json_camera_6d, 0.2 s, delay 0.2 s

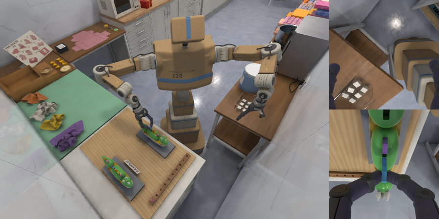R -101 118 1084, 43 77 47, 65 -63 43, 1, tips 0 -9 145, 0 9 146. L 547 52 1023, 6 61 79, -99 11 0, 126, tips 0 75 146, 0 -74 147. Base. Camera 1915, -7 -61 -79
{"right": {"position": [-0.101, 0.118, 1.084], "rotation": [-0.627, -0.114, 0.770, 0.648, -0.626, 0.435], "gripper": 0.001, "thumb": [0.000, -0.009, 0.145], "index": [0.000, 0.009, 0.146]}, "left": {"position": [0.547, 0.052, 1.023], "rotation": [0.090, 0.784, -0.615, -0.994, 0.110, -0.004], "gripper": 0.126, "thumb": [0.000, 0.075, 0.146], "index": [0.000, -0.074, 0.147]}, "base": [0.000, 0.000, 0.000]}

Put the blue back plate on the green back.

{"right": {"position": [-0.100, 0.121, 1.087], "rotation": [-0.618, -0.119, 0.777, 0.654, -0.627, 0.424], "gripper": 0.000, "thumb": [0.000, 0.005, 0.138], "index": [0.000, -0.013, 0.134]}, "left": {"position": [0.547, 0.052, 1.023], "rotation": [0.090, 0.784, -0.615, -0.994, 0.109, -0.005], "gripper": 0.126, "thumb": [0.000, 0.075, 0.146], "index": [0.000, -0.074, 0.147]}, "base": [0.000, 0.000, 0.000]}
